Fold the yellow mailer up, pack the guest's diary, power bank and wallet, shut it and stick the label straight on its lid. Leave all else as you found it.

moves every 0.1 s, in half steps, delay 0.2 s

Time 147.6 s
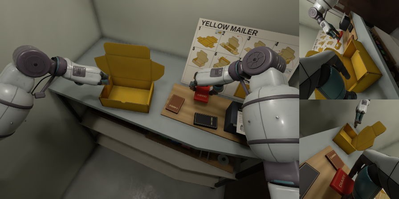C554 R552624354508595530405498531034t520518653i522590654m509554580e567599226 L442620361505585553400503505024t521473653i522411655m508446593e354612251

R404488482500492500500e474524498 L442442482475474481500
R392500477501490502500 L453456485481480485500
R390502476499490503500 L476474491489488493500
R394504474498492501500
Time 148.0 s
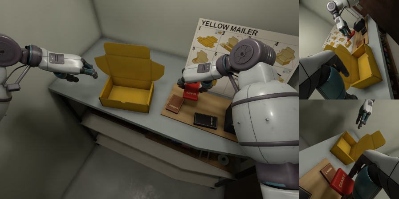C554 R533618350506595531404498526034t520518653i522590654m509555579e564602226 L431607356510592538403517485038t521482653i521402655m508446593e349611249

R394504476500490500500
R394504483500490500500
R393504492501492502500
R393506506
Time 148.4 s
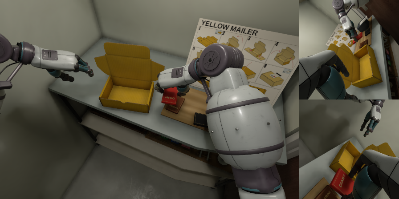C554 R514619346505595531402498521034t520518653i522590654m509555579e559605226 L430606355510592537403517483038t521482653i521402655m508446593e349611249

R396508522e439512538
R399510538498498501500e433506548
R399510546e432500551
R402512547
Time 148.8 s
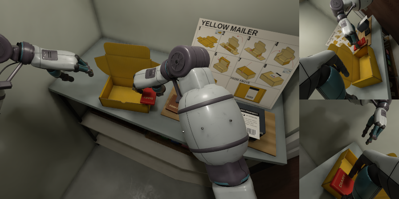C554 R493620348503595531402497518034t520518653i522590654m509555579e550608230 L430606355510592537403517483038t521482653i521402655m508446593e349611249

R399510546
R421508535
R458504519t501519497m500501500
hold
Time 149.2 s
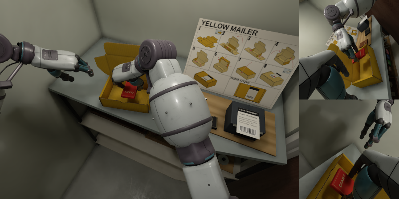C554 R473622357503595530402498518034t520518653i522590654m509555579e536607241 L430606356510592537403517483038t521482653i521402655m508446593e349611249

hold
R503500497503500501500
hold
hold
